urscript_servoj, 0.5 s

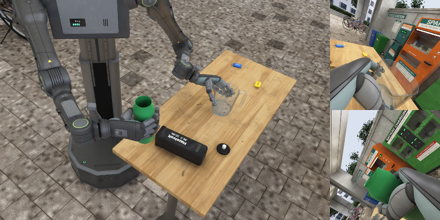R joints 59 -9 46 90 -75 11, 666 233 343, -71 71 0, 71 71 0, 19, tips 19 34 145, 25 75 147, 5 67 147, -15 74 143, -33 97 129. L joints -17 32 130 -33 -96 143, 399 619 126, 73 44 -52, 52 -86 0, 105, tips 15 2 148, 25 -123 148, 4 -119 149, -16 -114 145, -33 -114 127. Torso joints 887. Camera 1357 141 1042, -69 14 -71, 14 99 6
servoj([1.0311, -0.1645, 0.7997, 1.5634, -1.3102, 0.1972]) # right
rq_move(213) # right
set_thumb([0.019, 0.034, 0.145]) # right
set_index([0.025, 0.075, 0.147]) # right
set_middle([0.005, 0.067, 0.147]) # right
set_ring([-0.015, 0.074, 0.143]) # right
set_little([-0.033, 0.097, 0.129]) # right
servoj([-0.2931, 0.5606, 2.2642, -0.5765, -1.6760, 2.5015]) # left
rq_move(20) # left
set_thumb([0.015, 0.002, 0.148]) # left
set_index([0.025, -0.123, 0.148]) # left
set_middle([0.004, -0.119, 0.149]) # left
set_ring([-0.016, -0.114, 0.145]) # left
set_little([-0.033, -0.114, 0.127]) # left
set_torso([0.887])

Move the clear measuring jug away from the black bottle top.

servoj([1.0301, -0.1646, 0.8054, 1.5590, -1.3111, 0.2001]) # right
rq_move(246) # right
set_thumb([0.021, 0.071, 0.132]) # right
set_index([0.024, 0.063, 0.144]) # right
set_middle([0.006, 0.060, 0.145]) # right
set_ring([-0.014, 0.070, 0.142]) # right
set_little([-0.033, 0.096, 0.129]) # right
servoj([-0.2811, 0.4783, 2.1565, -0.7090, -1.7514, 2.6087]) # left
rq_move(53) # left
set_thumb([0.018, -0.047, 0.145]) # left
set_index([0.024, -0.091, 0.153]) # left
set_middle([0.005, -0.102, 0.149]) # left
set_ring([-0.015, -0.108, 0.146]) # left
set_little([-0.033, -0.116, 0.126]) # left
